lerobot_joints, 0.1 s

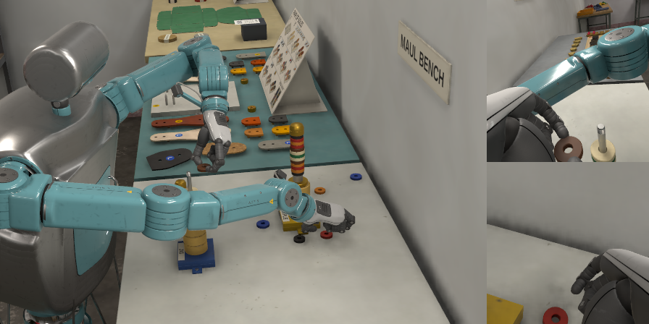R joints 93 -11 -97 40 78 -32 56, 664 169 19, -9 49 -87, 98 20 2, 31, tips 16 15 108, 16 79 108, 6 43 74. L joints 122 58 -93 129 108 -47 39, 399 73 210, -32 -38 -87, -75 66 -1, 15, tips 17 -25 107, 18 -67 108, 7 -44 64. Torso joints 193. Base. Camera 844 -1277 902, -23 87 -43, 97 23 -5
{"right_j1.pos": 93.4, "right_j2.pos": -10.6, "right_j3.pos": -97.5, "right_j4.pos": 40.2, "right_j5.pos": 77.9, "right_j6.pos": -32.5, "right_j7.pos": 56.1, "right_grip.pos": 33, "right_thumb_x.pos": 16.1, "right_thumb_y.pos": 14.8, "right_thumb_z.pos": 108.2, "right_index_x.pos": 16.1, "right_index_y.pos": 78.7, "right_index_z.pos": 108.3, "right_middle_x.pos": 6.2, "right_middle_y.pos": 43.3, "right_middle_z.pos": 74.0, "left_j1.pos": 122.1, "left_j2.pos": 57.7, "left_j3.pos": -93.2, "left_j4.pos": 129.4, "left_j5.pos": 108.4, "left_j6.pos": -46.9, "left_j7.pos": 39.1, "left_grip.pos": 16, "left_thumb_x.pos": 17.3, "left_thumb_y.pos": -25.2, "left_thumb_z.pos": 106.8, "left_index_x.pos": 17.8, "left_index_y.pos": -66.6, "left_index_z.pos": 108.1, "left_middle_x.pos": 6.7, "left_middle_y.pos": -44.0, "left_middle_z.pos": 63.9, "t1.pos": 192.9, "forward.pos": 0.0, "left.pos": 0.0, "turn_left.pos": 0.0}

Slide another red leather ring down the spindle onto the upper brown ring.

{"right_j1.pos": 93.3, "right_j2.pos": -10.7, "right_j3.pos": -97.5, "right_j4.pos": 40.1, "right_j5.pos": 78.0, "right_j6.pos": -32.4, "right_j7.pos": 56.0, "right_grip.pos": 32, "right_thumb_x.pos": 15.4, "right_thumb_y.pos": 14.6, "right_thumb_z.pos": 107.7, "right_index_x.pos": 15.9, "right_index_y.pos": 79.3, "right_index_z.pos": 108.3, "right_middle_x.pos": 6.2, "right_middle_y.pos": 43.3, "right_middle_z.pos": 74.1, "left_j1.pos": 124.3, "left_j2.pos": 54.8, "left_j3.pos": -91.6, "left_j4.pos": 129.0, "left_j5.pos": 109.0, "left_j6.pos": -47.6, "left_j7.pos": 43.2, "left_grip.pos": 1, "left_thumb_x.pos": 16.3, "left_thumb_y.pos": -27.2, "left_thumb_z.pos": 105.8, "left_index_x.pos": 17.8, "left_index_y.pos": -60.6, "left_index_z.pos": 106.1, "left_middle_x.pos": 6.7, "left_middle_y.pos": -44.7, "left_middle_z.pos": 62.6, "t1.pos": 193.0, "forward.pos": -0.1, "left.pos": 0.0, "turn_left.pos": 0.0}
